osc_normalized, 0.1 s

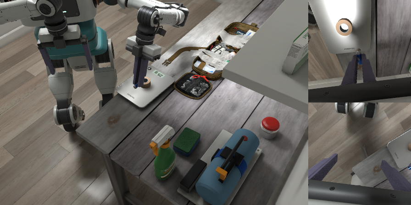R 434 75 195, 0 0 -100, 0 100 0, 128. L 458 313 108, 24 -23 -94, 71 70 1, 13. Camera 1265 309 878, -67 5 -74, 12 99 -4

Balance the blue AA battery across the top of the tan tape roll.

[0.000, 0.000, 0.000, 0.000, 0.000, 0.000, -1.00, -0.116, 0.044, -0.020, 0.000, 0.000, 0.000, 1.00]
